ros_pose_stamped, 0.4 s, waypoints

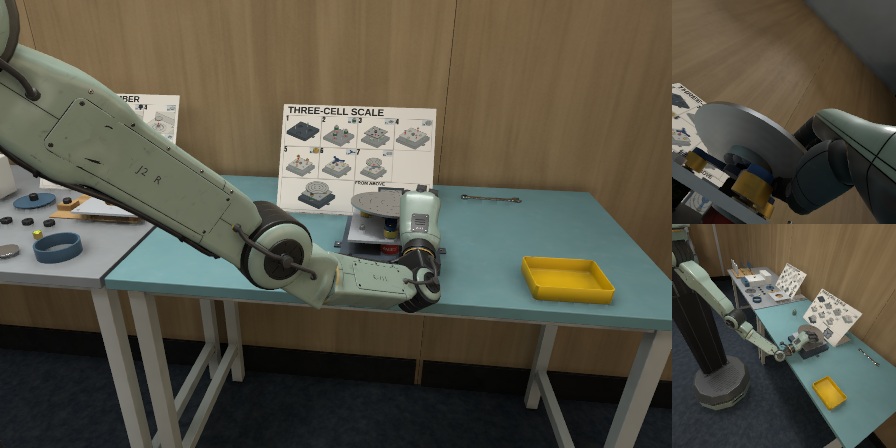R 685 461 968, 36 89 -28, 10 26 96, 0, tips 21 43 148, 31 62 149, 5 62 148, -16 60 145. Base. Camera 314 -479 1405, 18 88 -44, 98 -20 0
pose: {position: {x: 0.6852, y: 0.4611, z: 0.9677}, orientation: {x: 0.152, y: 0.784, z: 0.591, w: 0.113}}
gripper: {position: 0.0000}
thumb: {thumb_x: 0.0211, thumb_y: 0.0433, thumb_z: 0.1477}
index: {index_x: 0.0308, index_y: 0.0621, index_z: 0.1494}
middle: {middle_x: 0.0051, middle_y: 0.0616, middle_z: 0.1485}
ring: {ring_x: -0.0159, ring_y: 0.0601, ring_z: 0.1450}
base: {forward: 0.0000, left: 0.0000, turn_left: 0.000}

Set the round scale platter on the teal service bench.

pose: {position: {x: 0.6850, y: 0.4617, z: 0.9926}, orientation: {x: 0.152, y: 0.785, z: 0.590, w: 0.113}}
gripper: {position: 0.0005}
thumb: {thumb_x: 0.0218, thumb_y: 0.0688, thumb_z: 0.1382}
index: {index_x: 0.0265, index_y: 0.0481, index_z: 0.1438}
middle: {middle_x: 0.0057, middle_y: 0.0555, middle_z: 0.1461}
ring: {ring_x: -0.0158, ring_y: 0.0569, ring_z: 0.1435}
